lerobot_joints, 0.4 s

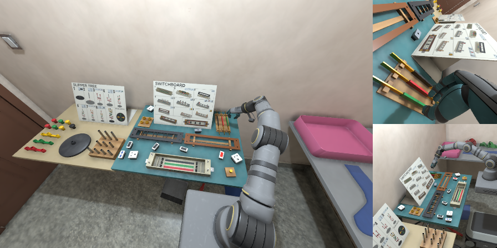R joints 17 59 4 49 39 61 -110, 658 -57 91, 27 -8 -96, 30 95 0, 18, tips 13 23 104, 18 53 105, 3 54 105. Torso joints 518. Base. Head 8 48. Camera 19 169 688, 66 9 -74, 14 -99 0
{"j1.pos": 17.1, "j2.pos": 59.4, "j3.pos": 3.6, "j4.pos": 49.4, "j5.pos": 39.2, "j6.pos": 60.8, "j7.pos": -110.4, "grip.pos": 22, "thumb_x.pos": 13.0, "thumb_y.pos": 23.2, "thumb_z.pos": 104.1, "index_x.pos": 17.7, "index_y.pos": 52.8, "index_z.pos": 104.8, "middle_x.pos": 3.5, "middle_y.pos": 54.5, "middle_z.pos": 105.1, "t1.pos": 517.7, "forward.pos": 0.0, "left.pos": 0.0, "turn_left.pos": 0.0, "pan.pos": 8.1, "tilt.pos": 48.0}

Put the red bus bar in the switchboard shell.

{"j1.pos": 15.3, "j2.pos": 72.3, "j3.pos": 9.4, "j4.pos": 35.4, "j5.pos": 37.4, "j6.pos": 65.8, "j7.pos": -129.0, "grip.pos": 24, "thumb_x.pos": 12.7, "thumb_y.pos": 23.4, "thumb_z.pos": 104.7, "index_x.pos": 17.7, "index_y.pos": 55.3, "index_z.pos": 105.0, "middle_x.pos": 3.5, "middle_y.pos": 55.1, "middle_z.pos": 105.4, "t1.pos": 517.7, "forward.pos": 0.0, "left.pos": 0.0, "turn_left.pos": 0.0, "pan.pos": 8.1, "tilt.pos": 48.0}
